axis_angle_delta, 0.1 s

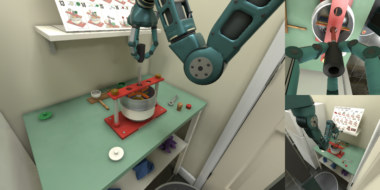R 414 82 1099, -1 0 -100, -99 14 1, 23, tips 0 -17 152, 18 10 152, -19 11 152. Base. Camera 1 360 1237, 68 -50 -53, -55 -83 6

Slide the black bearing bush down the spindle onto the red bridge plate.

position: -0.1 0.2 -0.6; gripper: 0.8; thumb: 0.0 1.6 -0.8; index: -1.9 -1.2 -1.1; middle: 2.0 -1.2 -1.2
base: 0.0 0.0 0.0
